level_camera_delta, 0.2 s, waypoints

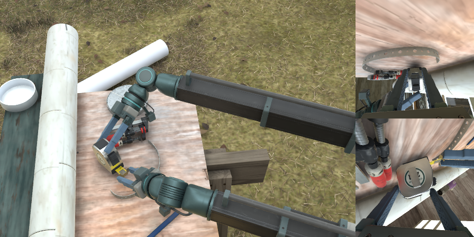R -222 999 723, -54 45 -71, 46 -56 -70, 74. L -152 1031 641, -58 58 57, -70 0 -71, 33. Camera 1070, 0 77 64, 100 0 0

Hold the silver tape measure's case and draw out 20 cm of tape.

R500503501504501503497 L524498475502500500467
